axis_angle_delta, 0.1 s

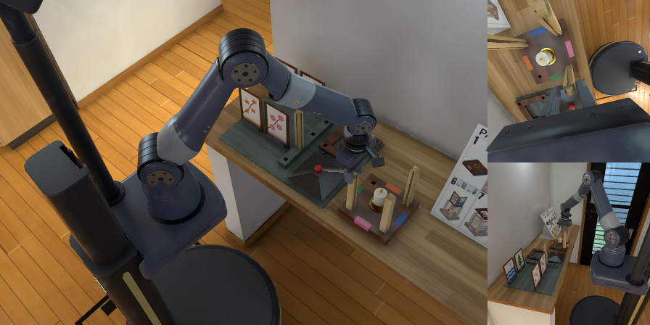R 455 -293 193, 0 -1 -100, -100 -5 0, 36. Base. Camera -236 -778 1298, 36 52 -78, 73 -67 -11

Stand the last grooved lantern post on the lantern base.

position: 0.1 0.5 3.8; rotation: 0.60 0.80 -0.01 0.5; gripper: 4.2
base: 0.0 0.0 0.0
